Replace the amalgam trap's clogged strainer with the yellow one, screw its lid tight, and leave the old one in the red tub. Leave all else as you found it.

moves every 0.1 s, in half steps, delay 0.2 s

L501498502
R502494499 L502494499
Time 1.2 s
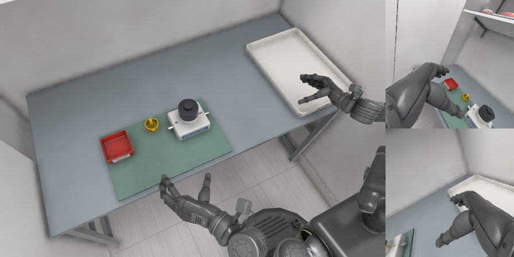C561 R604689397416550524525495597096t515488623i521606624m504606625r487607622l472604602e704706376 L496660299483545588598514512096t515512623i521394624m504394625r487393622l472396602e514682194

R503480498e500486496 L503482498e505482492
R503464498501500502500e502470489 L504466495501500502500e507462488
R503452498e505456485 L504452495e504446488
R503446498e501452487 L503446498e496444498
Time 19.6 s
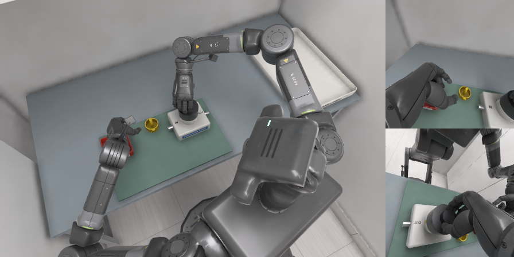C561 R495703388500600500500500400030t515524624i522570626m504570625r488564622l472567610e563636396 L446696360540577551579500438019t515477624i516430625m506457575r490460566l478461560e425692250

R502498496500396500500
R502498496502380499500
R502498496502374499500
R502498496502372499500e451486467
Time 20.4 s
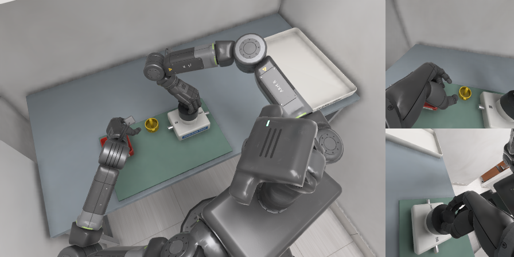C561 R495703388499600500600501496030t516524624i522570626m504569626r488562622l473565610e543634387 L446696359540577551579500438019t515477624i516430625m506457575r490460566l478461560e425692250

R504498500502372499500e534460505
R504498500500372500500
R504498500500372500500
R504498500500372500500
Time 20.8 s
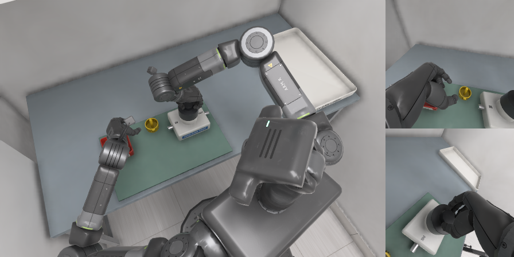C561 R495702388500600500567500574030t516524624i522570626m504569626r488562622l473565610e548627387 L446696359540577551579500438019t515477624i516430625m506457575r490460566l478461560e425692250

R504498500501374502500e590476526
R504498500501374502500
R504500500500374500500
R504500500500376500500t502542481
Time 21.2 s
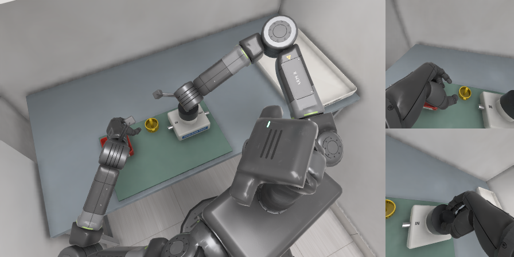C561 R495702388500600500486500599030t516524624i522570626m504569626r488562622l473565610e565622392 L446696359540577551579500438019t515477624i516430625m506457575r490460566l478461560e425692251

R504498500500382500500e610520520
R504500500501390502500t501529490i499482495m500490497
R504500500500404500500t500507498i500496499m500497499
R504498500498424501500t501499500i500501500m500501500r500501500l500501500e543506501
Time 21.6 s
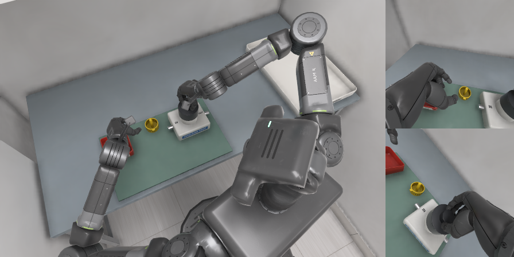C561 R495702388501600500418500557030t516524624i522570626m504569626r488562622l473565610e586626397 L446696360540577551579500438019t515477624i516430625m506457575r490460566l478461560e425692250

R503498501499456503500t500498500i500501500m500501500r500502500l500502500
R502496499499492503500t500498500i500501500m500502500r500503500l500503500
R503498498500534500500t499498500i500502500m500502500r500503500l500503500
R502498496500566500500t499493500i500506500m500506500r500509500l500509500
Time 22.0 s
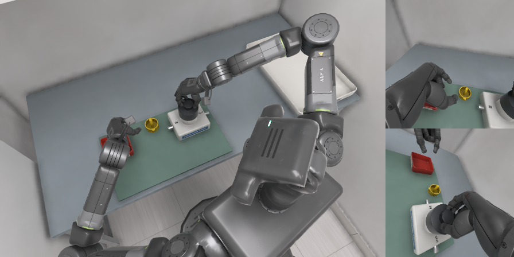C561 R495702388500600500404500527035t517522624i522573626m504571626r488564622l473567610e592627397 L446696360540577551579500438019t515477624i516430625m506457575r490460566l478461560e425692250

R501498497500594500500t499494500i499508499m500506499r500511500l500512500e446508504
R499496498498612501500t499496500i499506499m500504499r500510500
R500496500500622500500t499500500i499500500m500501500l500505499
R500496500501624502500i500497500m500499500e381480474
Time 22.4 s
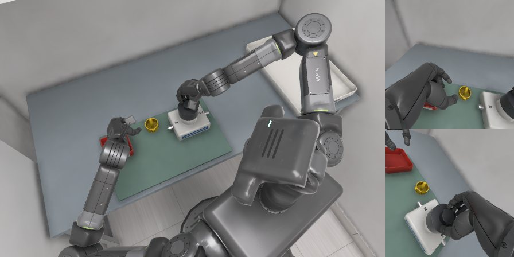C561 R495702388500600499435501576047t516516624i521580625m504577625r488575622l473578610e582627397 L446696360539577551579500438019t515477624i516430625m506457575r490460566l478461560e425692250

R501498497502626499500i500496500
R501498497500628500500e388492462
R502498496499626498500
R503498498499626498500
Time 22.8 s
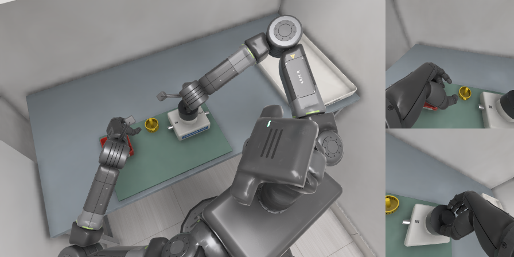C561 R495702388499600500517500599045t515517624i521577625m504576625r488577622l473579609e559625391 L446696360539577551579500438019t515477624i516430625m506457575r490460566l478461560e425692250

R503500498499626498500
R503500501500626500500e449530483
R503498501500626500500
R503496498500624500500
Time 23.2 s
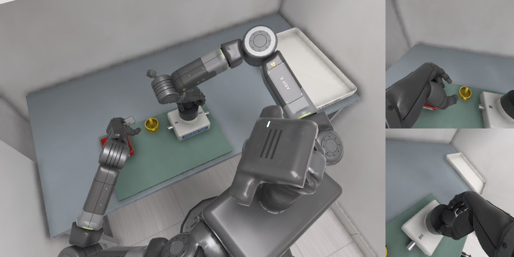C561 R495702388500600500587500550044t515517624i521576625m504576625r488577622l473579609e545630387 L446696359539577551579500438019t515477624i516430625m506457575r490460566l478461560e425692250

R503498498498626501500
R503500501501624502500
R504500502501624502500
R504498500500624500500t500503500i500497500m500497500r500496500l500496500e546512528
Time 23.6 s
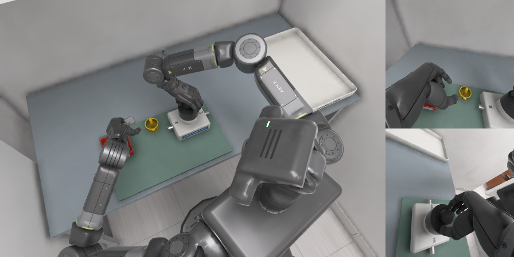C561 R495702388500600500594500465044t515517624i521576625m504576625r488577622l473579609e544637388 L446696359540577551579500438019t515477624i516430625m506457575r490460566l478461560e425692250

R504498500498626501500t500505500i500496500m500495500r500495500l500494500
R503498501499620503500i500496500m500495500r500495500l500494500
R503498501499604503500t500504500i500496500m500495500r500494500l500494500
R504498500500582500500t500504500i500496500m500495500r500494500l500494500
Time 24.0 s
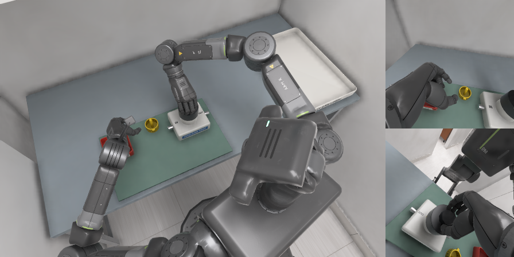C561 R495702388500600500534500406037t515520624i521573625m504572625r488572622l473574609e556639394 L446696359540577551579500438019t515477624i516430625m506457575r490460566l478461560e425692250

R503500498500546500500t500501500i500501500m500495500r500494500
Ri499500500m500499500r500497500
Rt502519495i499491498m500495498
Rt504535488i499482495m500491496
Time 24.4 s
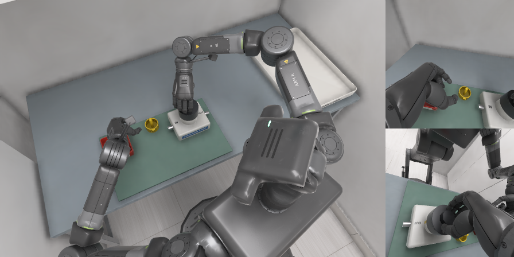C561 R495702388500600500497500400035t514520624i521572625m504570626r488566622l472568609e565638397 L446696359539577551579500438019t515477624i516430625m506457575r490460566l478461560e425692250

Rt503528491i500486496m500493497
R503498498501482502500t503530490i500484496m501491497e482494495
R503498498501452502500t503532489i499483495m501490497
R502498496500418500500t503534487i499481494m501489496
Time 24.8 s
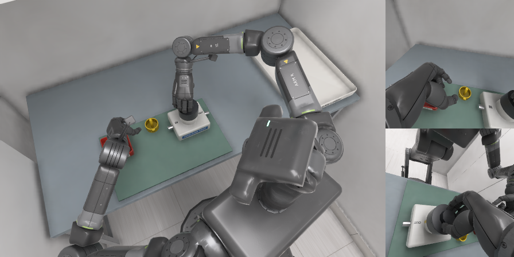C561 R495702388500600500501500400031t515524624i521571625m504570625r488566622l472568609e564637397 L446696360540577551579500438019t515477624i516430625m506457575r490460566l478461560e425692250

R502498496502392499500t504538484i499479493m500488495
R502498496502378499500t505541482i500477493m501487495
R502498496502374499500
R502498496502374499500e449486468
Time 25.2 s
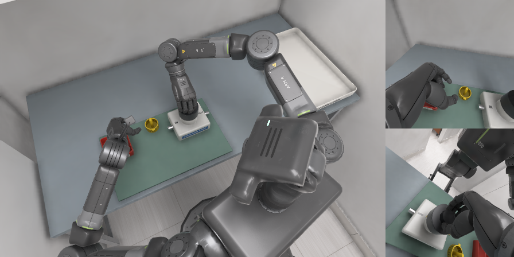C561 R495702388499600500563501422030t516524624i521570625m503569625r488566622l472568609e550639392 L446696360540577551579500438019t515477624i516430625m506457575r490460566l478461560e425692250

R505498497502372499500t503541482
R506498498502372499500
R504498500502372499500e505468492
R504498500502372499500
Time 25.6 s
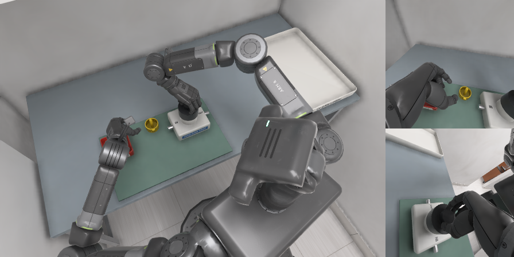C561 R495702388499600500600501498030t516524624i522570625m505569625r488566622l472568609e543635387 L446696359540577551579500438019t515477624i516430625m506457575r490460566l478461560e425692250

R504498500502374499500
R506498501500372500500e547460510
R506498501500374500500
R506498501502372499500
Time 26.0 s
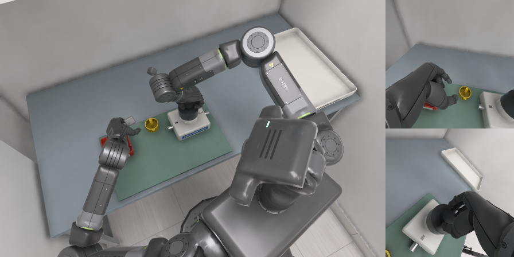C561 R495702388499600500565501576030t516525624i522571625m505570625r488566622l472568609e549628388 L446696359540577551579500438019t515477624i516430625m506457575r490460566l478461560e425692250

R504498502502374499500
R504498502500372500500
R503498501500374500500e616504530
R503498501501378502500
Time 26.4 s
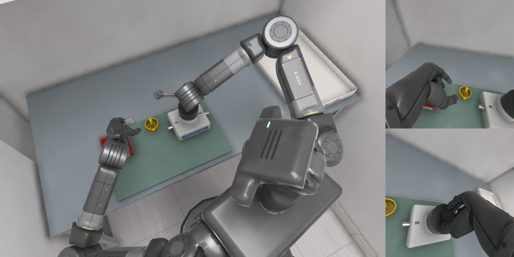C561 R495702388500600500483500599030t516525624i522571625m505570625r488566622l472568609e567624393 L446696359540577551579500438019t515477624i516430625m506457575r490460566l478461560e425692251

R503498501501384502500
R503498501501392502500e589520510
R503498501500404500500
R502494499501426502500
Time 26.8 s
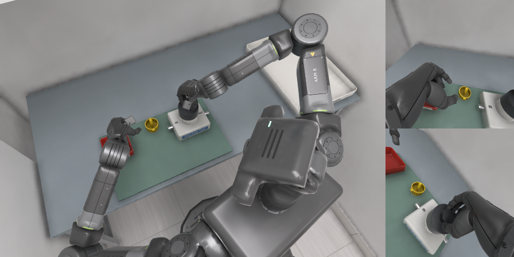C561 R495702388500600500417500556030t515525624i522571625m505570625r488566622l472568609e587627397 L446696360540577551579500438019t515477624i516430625m506457575r490460566l478461560e425692250

R500492500499460503500
R500492500t504539483i498476492m500485495
R502494499
hold
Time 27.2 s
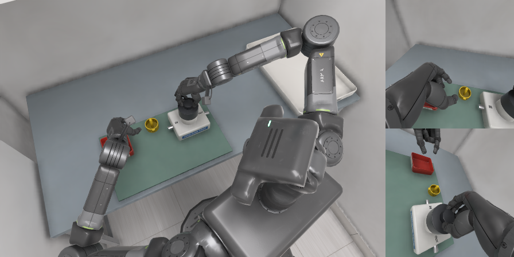C561 R495701388500600500403500525030t514525624i522571625m505571625r488566622l472568609e593629397 L446696360540577551579500438019t515477624i516430625m506457575r490460566l478461560e425692250

hold
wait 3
R499496498
hold
hold
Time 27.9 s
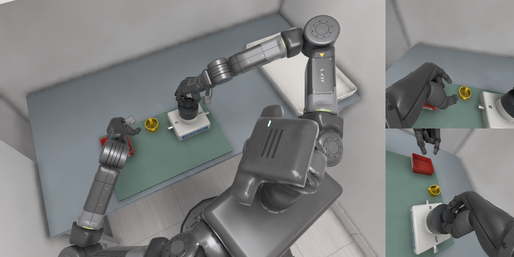C561 R495701388500600500403500525030t514525624i521571625m504571625r488566622l472568609e593629397 L446696360539577551579500438019t515477624i516430625m506457575r490460566l478461560e425692250

R502496499t506539483
hold
R502494499
R501478497
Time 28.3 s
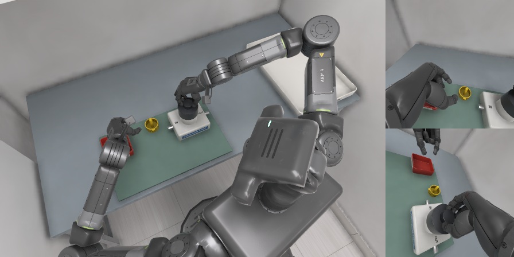C561 R495701388500600500403500525030t515525624i521571625m504570625r488566622l472568609e593629397 L446696360539577551579500438019t515477624i516430625m506457575r490460566l478461560e425692250

R503456498
R511438502502500503500e522472486
R523434509503502505500 L503498498t500499500
R551448524505510516500 L524498508
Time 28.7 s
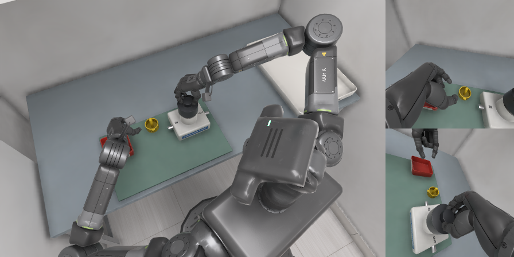C561 R496694388499600500403499526030t515525624i521571625m504570625r488566622l472568609e595625396 L446696360540577551579500438019t515477624i516430625m506457575r490460566l478461560e425692250

R584468539509516525500 L552498522
R609486552510520531500 L587498537500502500500
R615490555513520535500 L614500548
R615494555514522536500 L625500555e538524616
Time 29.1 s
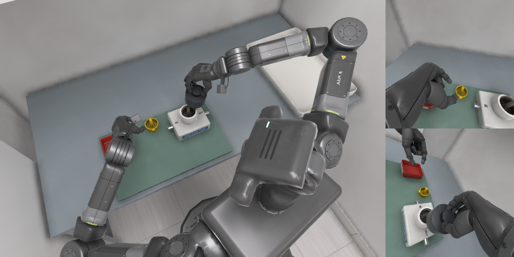C561 R509686396484599507408483534030t515525624i521571625m504570625r488566622l472568609e618632392 L455696363540577550578500438018t515476624i516430625m506457575r490460566l478461560e427695258

R614496553516522537500 L628500556e547518619
R608500550519522538500 L613504551e553514606
R604502548520520535500 L598512546e556516588
R586504538517516527500 L568528540
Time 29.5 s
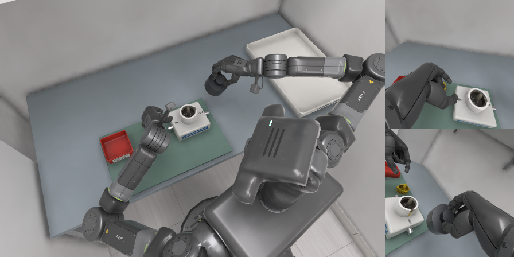C561 R531685408461589522422455543030t515525624i521571625m504570625r488566622l472568609e647655375 L480697375540577550578500438018t515476624i516430625m506457575r490460566l478461560e436699281

R563500528513514520500 L543538534
R534500516508508512500 L520530520
L505512508
hold
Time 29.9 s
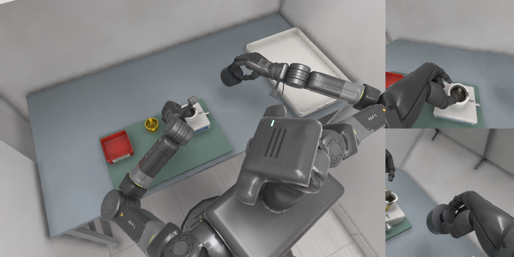C561 R545686414450580534434440545030t515525624i521571625m504570625r488566622l472568609e657669358 L491703382540577550578500438018t515476624i516430625m506457574r490460566l478461560e444703289

hold
hold
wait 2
R494498499 L493500497
hold
